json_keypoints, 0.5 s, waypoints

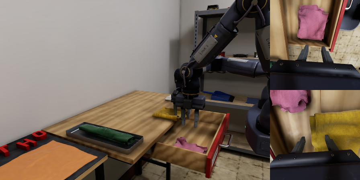R 490 18 815, -1 -1 -100, 100 3 -1, 62. L 378 249 876, 0 0 -100, -100 -2 0, 40. Base. Camera 147 1035 1219, 52 -82 -24, -85 -53 -3
{"right": {"points": [490.6, 18.2, 935.5, 448.8, 16.2, 815.8, 530.7, 18.9, 815.2]}, "left": {"points": [378.6, 249.0, 995.7, 348.3, 248.0, 875.8, 408.3, 249.5, 875.7]}, "base": [0.0, 0.0, 0.000]}

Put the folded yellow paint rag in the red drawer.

{"right": {"points": [452.3, 24.0, 922.6, 443.1, 23.6, 796.2, 522.2, 26.2, 816.9]}, "left": {"points": [378.7, 248.1, 996.3, 348.5, 247.2, 876.4, 408.5, 248.7, 876.3]}, "base": [-0.5, -0.2, 0.000]}
